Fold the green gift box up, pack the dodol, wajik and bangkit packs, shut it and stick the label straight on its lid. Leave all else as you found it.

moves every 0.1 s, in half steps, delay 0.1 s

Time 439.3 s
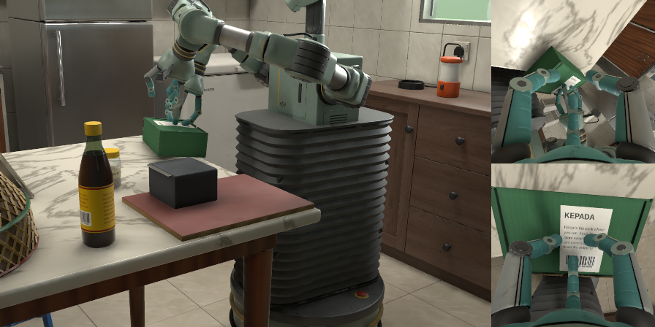C516 R449593685468594485507518598037t500473646i523514647m479513644e448513756 L446567638460580546409469474045t500530647i526484647m474485647e536538599

R488520500495502515500 L548486490
R482518497493502523500m472519505 L566480486
R478518494491500528500m474518506 L566480486
R473518490494500522500m474517506 L546486491
R468520486497500514500m474517506
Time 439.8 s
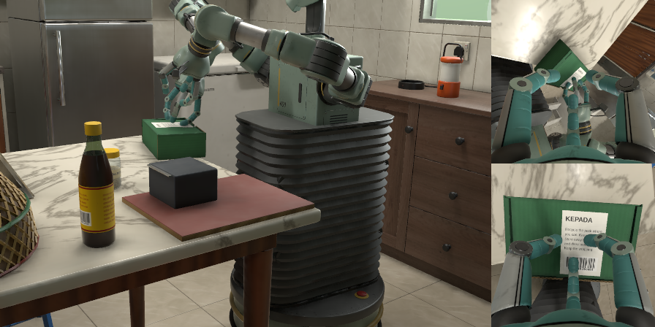C516 R448592683457588480504524597039t500473646i523514647m476515645e450511755 L457564636460579545409469474045t500530647i526484647m474485647e545537595

R456524482m476515506
R452528478m478512505
R455530480m479510505 L496502500
Rm480508506
Rm481507506
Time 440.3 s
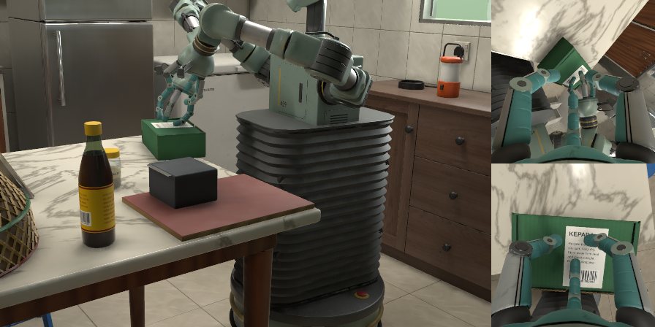C516 R442591679456587480504524597041t500473646i523514647m475519646e450511753 L458564636460580546409469474045t500530647i526484647m474485647e547537594

Rm480507506
Rm478507507
hold
R495518503m475509507
R497510502
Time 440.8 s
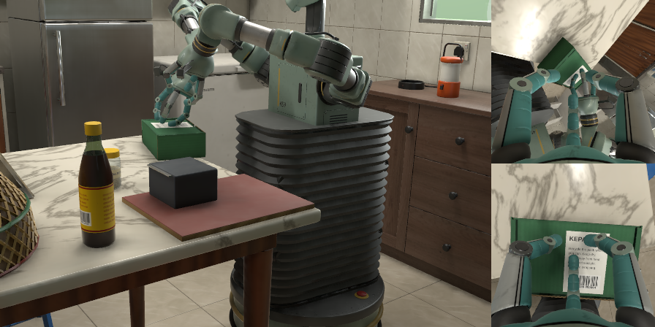C516 R441592679455587479504525597035t500473646i523514647m481511646e449512753 L458564636460580546409469474045t500530647i526484647m474485647e547537594

R499502503m473513506
R502494503m473513505
R505486504m473513504
R507476503m474513503
R505466504m479511502
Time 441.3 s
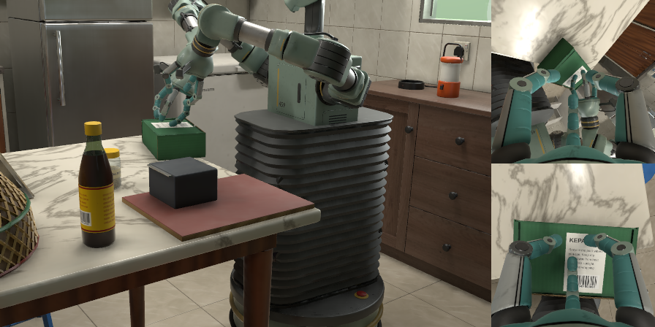C516 R440589679454586479504525597042t500473646i523514647m471515649e450511753 L458564635460580546408469474045t500530647i526484647m474485647e547537594

R502458503m486508501
R499462503m496503500
R501476502m516493497
Rm520490496
R501496502m518491496
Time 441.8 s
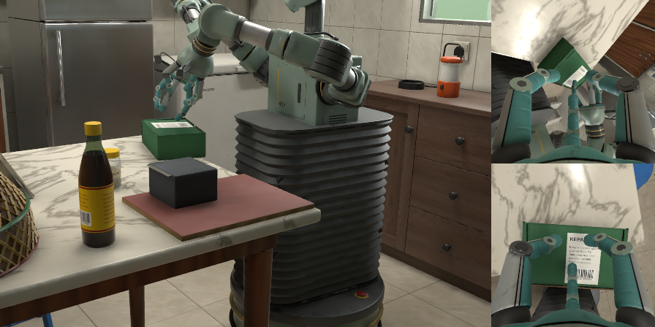C516 R441583679454586480504525597049t500473646i523514647m462520650e452507755 L458564636460580546408469474045t500530647i526484647m474485647e548537594

Rm510495498
Rm505498499
hold
hold
R502498503
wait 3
R528500520503502493500t500495500i505502500m496503500
